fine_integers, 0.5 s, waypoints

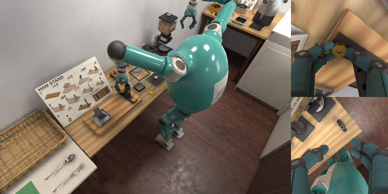R 277 -297 321, 2 1 -100, -63 -77 -2, 44, tips 0 -31 145, 12 30 147, -12 30 147. L 320 361 57, -10 14 -99, -84 -54 0, 19, tips 0 20 145, 12 -18 146, -12 -15 146. Base. Camera -352 883 1059, 40 -47 -79, -73 -69 4
27737,-29691,32132,-29450,10551,-178,4353,0,-3085,14529,1151,3002,14682,-1152,2954,14679,32010,36113,5694,-26753,14710,2344,1912,0,2005,14455,1152,-1767,14630,-1151,-1468,14568,0,0,0

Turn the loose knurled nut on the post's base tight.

27780,-29719,32111,-29449,10551,-169,4360,0,-3137,14527,1152,3002,14688,-1152,2936,14685,32091,35997,5743,-28011,12411,2424,2675,0,2461,14506,1152,-2165,14687,-1151,-1911,14632,10,-14,-2
